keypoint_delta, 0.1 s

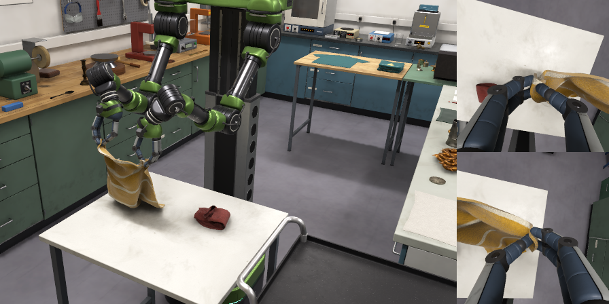R -426 628 1456, -25 92 -31, -95 -18 25, 0, tips 0 -6 146, 12 4 147, -12 4 147. L -249 652 1349, -8 98 -18, -94 -1 35, 0, tips 0 12 144, 12 -4 146, -12 -3 146. Base. Camera 1045, 2 41 91, 100 -4 0

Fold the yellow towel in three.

R477452483524507516526513522t500529481i500478488m500477487 L502458500496499492494498488t500475486i500521489m500519490 B500500500
